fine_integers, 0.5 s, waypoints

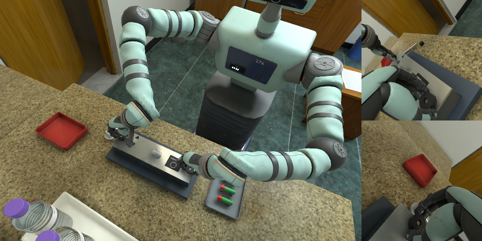R 628 -255 77, 0 0 -100, 11 -99 0, 25, tips 13 20 104, 20 58 105, 5 58 105. L 600 6 79, 0 -1 -100, 9 100 -1, 24, tips 13 -21 105, 20 -58 106, 5 -57 106. Base. Camera 852 72 646, -56 -27 -79, -52 85 8
62842,-25530,7743,-31341,-1738,-2,2522,1261,2019,10450,2000,5825,10491,519,5777,10512,60009,573,7872,1346,31340,-87,2421,1280,-2075,10457,1977,-5836,10555,534,-5676,10573,0,0,0

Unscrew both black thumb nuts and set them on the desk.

62670,-25498,7858,-31366,-1558,87,675,1360,3104,10202,1950,5457,10442,531,5358,10376,59834,529,7877,1557,31330,-63,683,1415,-3742,9989,1878,-5121,10351,532,-4946,10229,-13,-4,3
